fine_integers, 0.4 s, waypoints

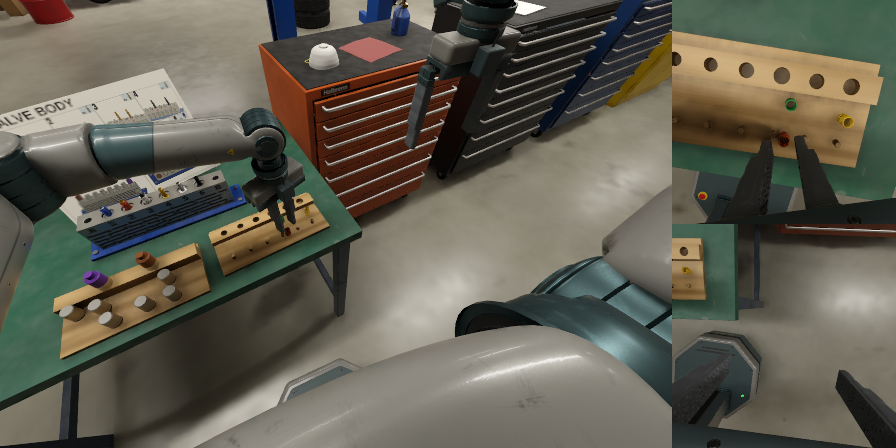R 454 -397 287, 0 0 -100, 0 -100 0, 128. L 532 -61 62, 0 0 -100, 42 -91 0, 27. Base. Camera 123 -31 583, 55 -23 -80, -39 -92 0
45355,-39714,28718,-31393,-1,30,12800,53166,-6130,6206,-30651,-6826,67,2661,0,0,0

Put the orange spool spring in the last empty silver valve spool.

45375,-39726,28701,-31391,-1,32,12800,53250,-6061,3762,-30656,-6828,72,2661,2,-6,1
